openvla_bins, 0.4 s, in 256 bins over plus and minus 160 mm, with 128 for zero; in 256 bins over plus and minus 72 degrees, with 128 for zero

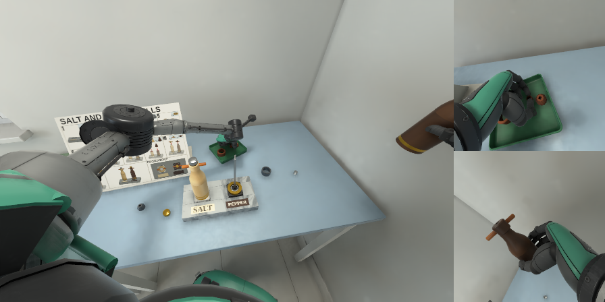R 419 -48 287, -40 -52 75, 91 -30 27, 47, tips 15 14 125, 21 75 126, 4 75 126, -12 73 122, -28 90 109. L 23 -28 770, 23 58 78, 62 53 -58, 3, tips 18 -33 107, 18 -58 108, 7 -44 66, -10 -42 58, -21 -41 53. Base. Head 21 40. Camera 530, -3 -72 -70

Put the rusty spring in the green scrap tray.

128 128 128 128 128 128 84 128 128 128 128 128 128 128 128 128 128 128 128 128 128 128 128 128 128 128 128 128 23 128 133 128 127 122 128 128 128 129 128 128 130 128 128 129 128 128 128 128 128
